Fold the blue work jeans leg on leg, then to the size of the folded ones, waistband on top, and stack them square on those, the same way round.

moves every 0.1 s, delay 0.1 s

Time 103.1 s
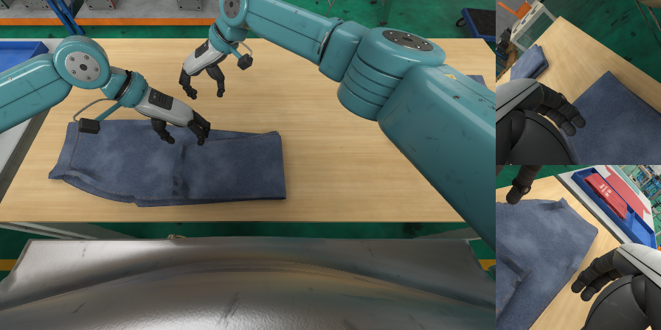C563 R468604351502600500400502498052t515513624i521580625m504581625e540549304 L464604315503600500400503498052t515487624i521420625m504420625e382562275 E500563

R497494499 L508495500
L503498500500500499500
hold
hold
hold
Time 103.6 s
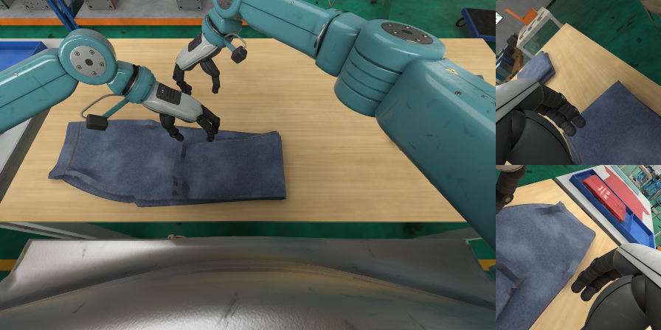C563 R467602351501600500400501498052t515513624i521580625m504581625e540549304 L467602315505600500400505498052t515487624i521420625m504420625e383563276 E500563

hold
hold
R501500501
hold
R500500500
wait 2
B500502500
B500508500
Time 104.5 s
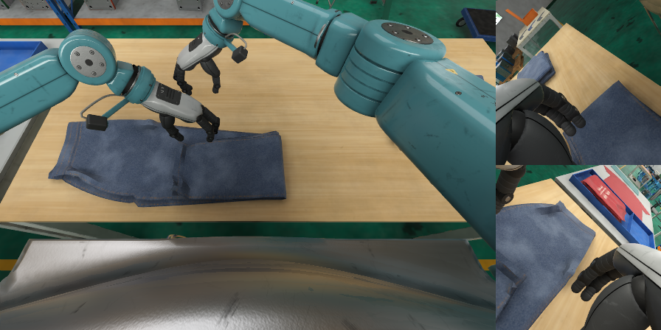C563 R467602351501600500400501498052t515513624i521580625m504581625e540549304 L467602315505600500400505498052t515487624i521420625m504420625e383563276 E500563

B500517500
B501527500
B501536500
L498501500 B501543500
B501550499
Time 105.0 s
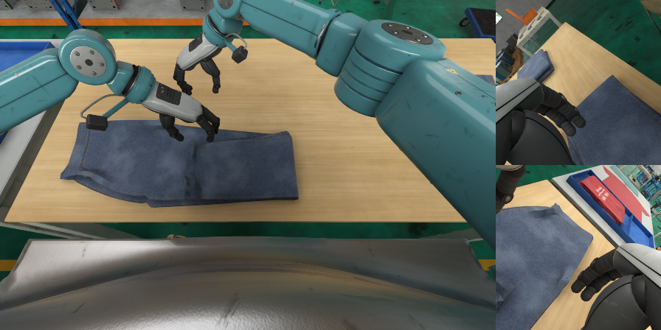C563 R467602351501600500400501498052t515513624i521580625m504581625e537549304 L467602315505600500400505498052t515487624i521420625m504420625e380563276 E500563

B501556499
B501561500
B501564500
B501566500
B501567499
